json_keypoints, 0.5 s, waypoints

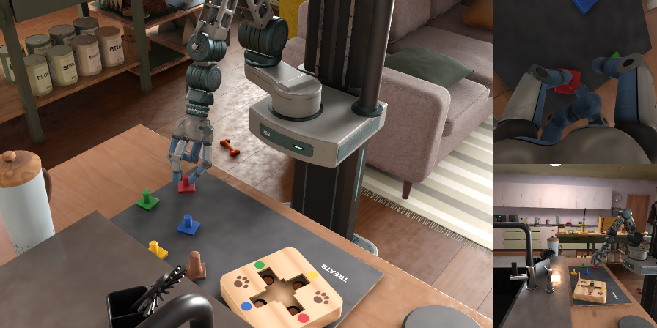R 422 -93 831, 50 16 -85, 31 -95 0, 13, tips 0 -20 158, 48 0 158, 0 13 159, 23 0 98. Camera 1205 759 1712, -62 -51 -59, -64 77 0
{"arm": {"points": [362.0, -112.7, 933.0, 417.1, -77.4, 831.0, 427.3, -109.0, 831.0], "thumb": [0.0, -19.5, 157.9], "index": [47.8, 0.0, 157.7], "middle": [0.0, 12.6, 159.0], "ring": [23.5, 0.0, 98.3]}}

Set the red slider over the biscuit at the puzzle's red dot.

{"arm": {"points": [382.1, -57.0, 970.1, 438.9, -26.4, 868.4, 445.3, -45.5, 868.2], "thumb": [0.0, -9.7, 154.0], "index": [47.6, 0.0, 157.6], "middle": [0.0, 3.8, 154.0], "ring": [23.4, 0.0, 98.7]}}
